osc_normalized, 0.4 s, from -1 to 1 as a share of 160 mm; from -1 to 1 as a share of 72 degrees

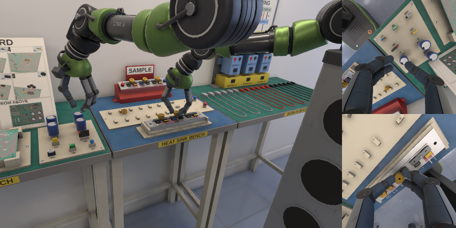R 393 52 59, 0 -1 -100, -64 -77 1, 13, tips 0 -16 145, 12 14 146, -12 14 146. L 432 365 112, 0 -1 -100, 70 71 0, 24, tips 0 21 146, 12 -20 147, -12 -20 146. Base. Camera -219 439 392, 77 -46 -43, -48 -87 7

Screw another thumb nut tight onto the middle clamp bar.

[-0.005, 0.004, 0.001, -0.002, 0.002, 0.279, 0.75, 0.000, -0.039, 0.009, 0.000, 0.027, 0.003, 0.000, 0.027, 0.008, 0.000, 0.000, 0.000, 0.000, 0.000, 0.000, 0.62, 0.000, 0.000, 0.000, 0.000, 0.000, 0.000, 0.000, 0.000, 0.000, 0.000, 0.000, 0.000]
